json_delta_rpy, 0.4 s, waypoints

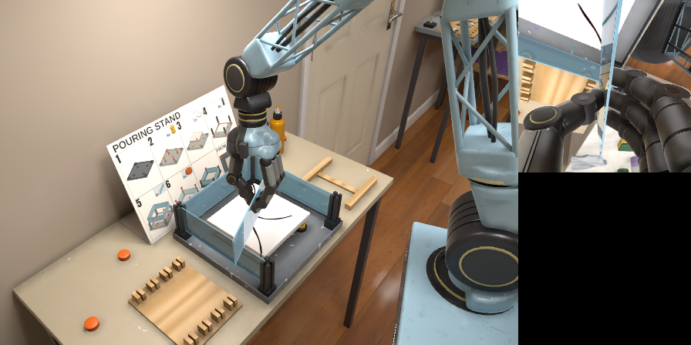R 518 -66 242, -11 20 -97, -99 -5 10, 0, tips 0 -11 176, 30 9 178, 0 9 178, -30 10 178. Base. Camera 251 622 897, 27 -73 -62, -94 -35 0

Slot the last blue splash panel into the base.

{"arm": {"position": {"x": -100.6, "y": -63.9, "z": -8.8}, "rotation": {"roll": -0.6, "pitch": 0.3, "yaw": -19.7}, "thumb": {"thumb_x": 0.0, "thumb_y": 25.6, "thumb_z": -14.9}, "index": {"index_x": 0.0, "index_y": -13.2, "index_z": -6.1}, "middle": {"middle_x": 0.0, "middle_y": -14.7, "middle_z": -6.5}, "ring": {"ring_x": 0.0, "ring_y": -13.5, "ring_z": -5.6}}, "base": {"forward": 0.2, "left": 0.0, "turn_left": 0.0}}
